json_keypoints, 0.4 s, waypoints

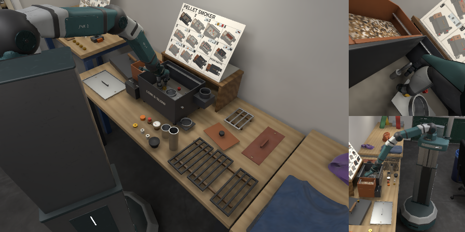R 435 -538 834, 0 1 -100, 55 -83 -1, 17, tips 19 25 124, 15 71 125, 7 43 74. Base. Camera -583 -130 1658, 64 -30 -70, -42 -91 1
{"arm": {"points": [435.8, -538.4, 954.3, 425.2, -522.3, 834.4, 445.6, -553.1, 834.1], "thumb": [18.8, 25.2, 124.3], "index": [15.3, 71.0, 125.1], "middle": [6.5, 43.4, 74.3]}, "base": [0.0, 0.0, 0.000]}

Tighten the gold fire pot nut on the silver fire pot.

{"arm": {"points": [413.8, -530.6, 954.8, 402.9, -513.5, 834.9, 424.3, -547.0, 834.7], "thumb": [15.3, 22.4, 124.0], "index": [14.6, 71.2, 125.1], "middle": [6.5, 43.6, 73.8]}, "base": [-0.1, 0.0, 0.000]}
